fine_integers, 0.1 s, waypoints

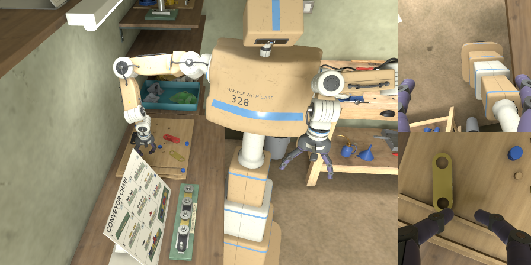R 73 -526 85, -19 -15 -97, -54 84 -2, 26, tips 0 -22 146, 0 20 147. L 357 200 444, 0 0 -100, 0 -100 0, 126, tips 0 75 146, 0 -74 147. Base. Camera 1121 74 1160, -75 -23 -63, -28 96 0
7314,-52644,8483,8117,-27976,1272,2595,0,-2220,14637,0,2035,14655,35664,20023,44374,-31409,-3,38,12610,0,7456,14601,0,-7407,14654,0,0,0

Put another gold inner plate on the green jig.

5571,-58266,7654,8766,-28283,1504,3296,0,-2525,14628,0,2474,14645,35693,20078,44361,-31416,-2,17,12610,0,7457,14601,0,-7407,14654,23,13,2
